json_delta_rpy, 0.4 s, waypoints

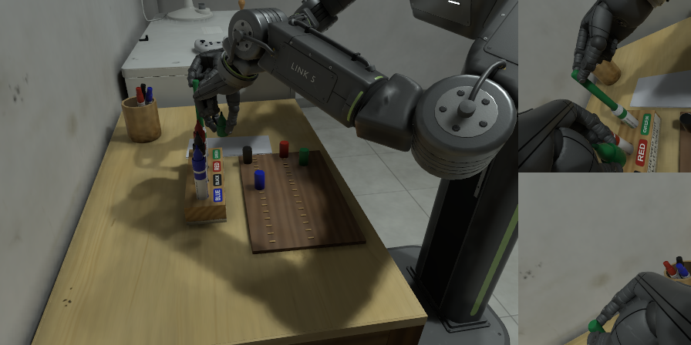R 563 -40 947, 47 81 -35, 86 -51 -3, 2, tips 13 28 105, 14 49 105, 5 38 53, -9 36 47, -18 35 43. L 525 46 893, 0 1 -100, -70 71 0, 16, tips 13 -25 105, 20 -54 105, 5 -53 106, -8 -36 47, -18 -35 43. Base. Camera 555 682 1195, -13 -83 -54, -99 16 -1

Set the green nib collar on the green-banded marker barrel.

{"right": {"position": {"x": 1.0, "y": -0.1, "z": -8.7}, "grip": 0.01, "thumb": {"thumb_x": 1.3, "thumb_y": 10.1, "thumb_z": -3.1}, "index": {"index_x": 1.4, "index_y": -10.2, "index_z": -2.8}, "ring": {"ring_x": 0.3, "ring_y": -0.2, "ring_z": 0.1}, "little": {"little_x": 0.5, "little_y": -0.8, "little_z": 0.9}}, "left": {"grip": 0.01, "thumb": {"thumb_x": 1.8, "thumb_y": -9.1, "thumb_z": -2.0}, "index": {"index_x": -1.7, "index_y": 6.0, "index_z": -1.9}, "middle": {"middle_x": -0.1, "middle_y": 4.5, "middle_z": -1.6}, "ring": {"ring_x": -0.5, "ring_y": 0.5, "ring_z": 0.3}, "little": {"little_x": 0.5, "little_y": 0.8, "little_z": 0.8}}}
